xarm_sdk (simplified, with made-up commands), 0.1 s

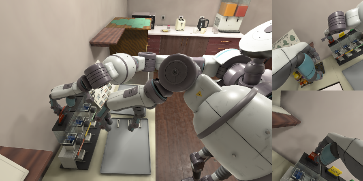R 961 -31 385, 31 -9 -95, 93 -16 32, 0, tips 21 48 153, 32 67 155, 7 66 154. L 716 187 491, 16 -3 -99, -97 20 -16, 50, tips 21 -23 153, 34 -93 154, 9 -93 154. Base. Camera 727 517 867, -15 -79 -59, -98 18 1
right.set_servo_cartesian([960.9, -30.7, 384.7, 161.2, 2.1, 79.8])
right.set_gripper_position(0)
right.move_thumb(20.7, 47.5, 152.8)
right.move_index(32.3, 66.9, 154.6)
right.move_middle(6.9, 66.2, 154.0)
left.set_servo_cartesian([716.0, 187.3, 491.3, -170.7, 0.2, -101.9])
left.set_gripper_position(355)
left.move_thumb(21.3, -22.9, 152.7)
left.move_index(33.9, -93.0, 154.2)
left.move_middle(8.6, -93.0, 154.4)
base.move(0.0, 0.0, 0.0)

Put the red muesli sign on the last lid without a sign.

right.set_servo_cartesian([966.6, -33.3, 384.5, 168.5, 0.7, 79.4])
right.move_thumb(25.8, 80.0, 138.4)
right.move_index(29.5, 49.6, 147.0)
right.move_middle(7.2, 51.1, 145.5)
left.set_servo_cartesian([716.0, 187.1, 491.3, -170.7, 0.1, -101.9])
left.move_thumb(21.4, -23.0, 152.7)
